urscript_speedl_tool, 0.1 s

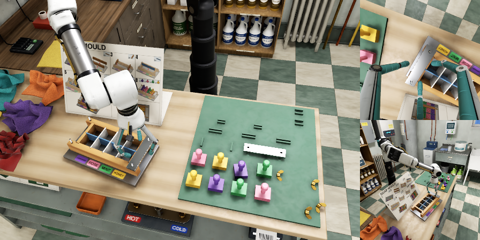R -190 829 577, 0 100 1, -91 0 42, 71, tips 0 -41 199, 36 22 200, -36 21 200. Base. Camera 914, -5 76 64, 100 6 0

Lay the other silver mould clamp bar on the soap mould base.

speedl(in_tool([-0.068, -0.118, -0.075, 0.00, 0.00, 0.41]), a=5)
rq_move(153)
set_thumb([0.000, 0.019, -0.005])
set_index([-0.001, -0.011, 0.003])
set_middle([0.000, 0.000, 0.000])
set_base([0.000, 0.000, 0.00])
